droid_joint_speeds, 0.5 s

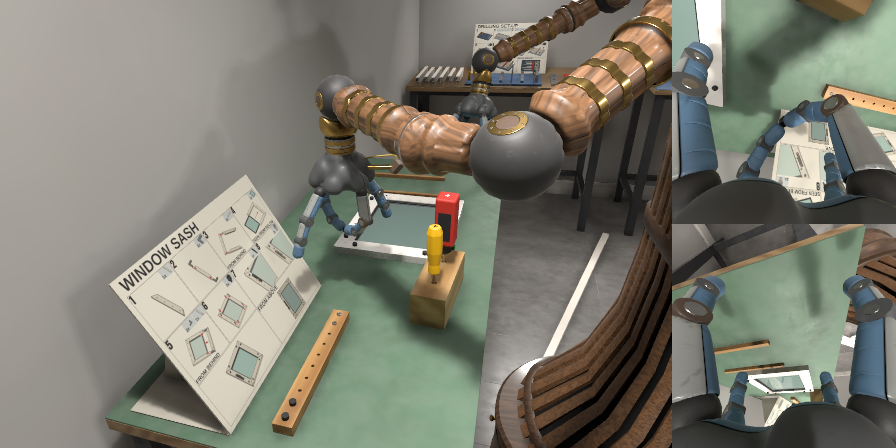R joints 103 81 -121 118 85 -55 -101, 418 -483 79, 12 32 -94, -42 87 25, 195, tips 0 -109 179, 110 0 179, 0 110 179, -110 0 179. L joints 51 67 -92 101 67 -92 14, 670 238 147, 0 0 -100, -80 60 0, 7, tips 0 13 162, 122 0 174, 0 -13 162, -121 0 174. Torso joints 468. Base. Camera 442 1147 653, 23 -86 -46, -97 -23 -6

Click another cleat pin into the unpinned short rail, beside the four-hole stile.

[0.00, 0.00, 0.00, 0.01, 0.00, 0.00, 0.00, 0.00, 0.000, 0.000, 0.000, 0.000, 0.000, 0.000, 0.000, 0.000, 0.000, 0.000, 0.000, 0.000, -0.43, -0.03, 0.05, -0.06, -0.02, -0.03, 0.28, 1.00, 0.000, -0.002, -0.001, -0.001, 0.000, 0.002, 0.000, 0.000, 0.000, 0.000, 0.000, 0.000, -0.002, 0.000, 0.000, 0.000]
